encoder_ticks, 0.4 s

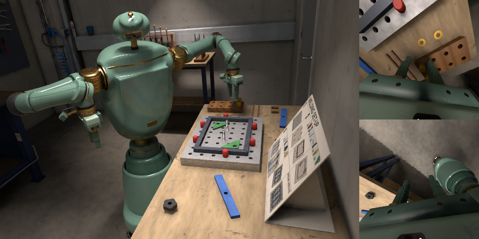R joints 87 84 -67 131 -126 121 96, 365 -359 172, 1 0 -100, -100 1 -1, 50. L joints 62 102 -57 131 121 -96 -36, 324 429 121, 0 0 -100, -99 11 0, 44. Torso joints 260. Base. Camera 1358 -591 674, -77 49 -42, 57 81 -10
3043,3003,1290,3541,610,3427,3144,50,2749,3211,1394,3541,3425,954,1637,44,260,0,0,2048

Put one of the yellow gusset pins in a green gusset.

3044,3003,1291,3541,609,3429,3144,50,2784,3295,1271,3494,3378,1064,1463,44,260,0,0,2048
